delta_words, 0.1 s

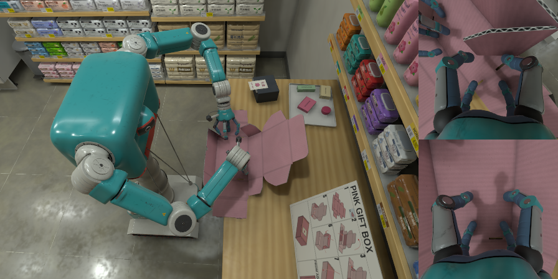R 75 1004 518, 4 93 37, 64 26 -72, 71, tips 0 -42 123, 42 0 123, 0 42 123, -42 0 123. L 40 995 674, 11 85 -51, -98 19 9, 64, tips 0 38 123, 40 0 124, 0 -40 124, -39 0 123. Base. Camera 1891, -4 84 54, 100 5 0

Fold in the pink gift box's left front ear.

R left 1 down 16 near 2 tipaway 1 tipleft 1 open 16t500500500i500500500m500517501r485500501 L left 9 down 1 near 24 tipleft 2 open 1t500501501i499500500m500500500r500500500 B500500500
